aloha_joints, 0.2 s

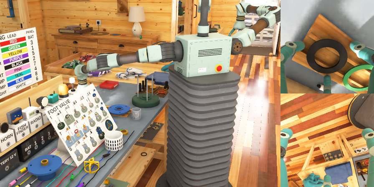R joints -8 117 15 98 -100 112 67, 373 -500 1169, 0 0 -100, 0 100 0, 142, tips 0 -82 147, 71 41 147, -71 41 147. L joints 68 66 -93 48 -103 78 -103, 438 649 806, 0 0 -100, 48 -88 0, 101, tips 0 59 147, 50 -29 146, -51 -29 146. Torso joints 395. Base. Camera -1446 851 1601, 89 -29 -36, -31 -95 -1
[1.183, 1.150, -1.628, 0.846, -1.793, 1.368, -1.796, 0.71, 0.000, 0.059, 0.147, 0.050, -0.029, 0.146, -0.051, -0.029, 0.146, -0.146, 2.034, 0.266, 1.704, -1.740, 1.955, 1.172, 1.00, 0.000, -0.082, 0.147, 0.071, 0.041, 0.147, -0.071, 0.041, 0.147, 0.395, 0.000, 0.000, 0.000]

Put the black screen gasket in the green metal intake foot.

[1.181, 1.150, -1.628, 0.849, -1.793, 1.366, -1.793, 0.56, 0.000, 0.049, 0.147, 0.043, -0.025, 0.146, -0.043, -0.025, 0.146, -0.146, 2.035, 0.267, 1.704, -1.740, 1.955, 1.172, 1.00, 0.000, -0.082, 0.147, 0.071, 0.041, 0.147, -0.071, 0.041, 0.147, 0.395, 0.000, 0.000, 0.000]
